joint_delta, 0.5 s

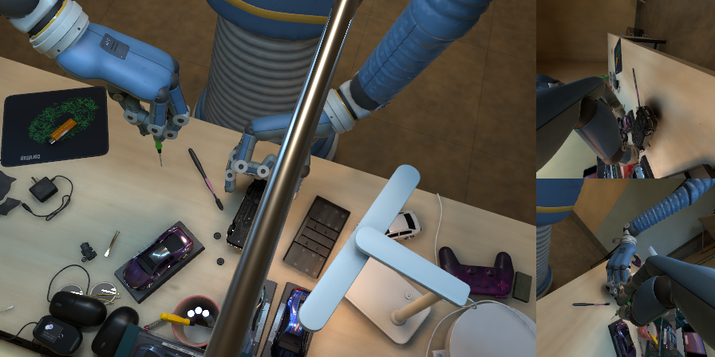R joints 101 41 68 103 125 40 115, 605 -70 241, 18 11 -98, -24 97 6, 0, tips 26 62 198, 42 85 199, 11 89 199, -19 69 90. L joints 109 8 4 122 -45 66 -83, 599 135 82, 81 -6 -59, 7 100 0, 57, tips 26 -18 198, 26 -132 200, 11 -70 120, -18 -65 107. Torso joints 325. Camera 1005 231 993, -44 -8 -90, -31 95 6

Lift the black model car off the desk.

R500498500499500499501500t500506498i499498499m500494497r500500500 L498501498497497499502498t500497500i500502500m500500500r500500500
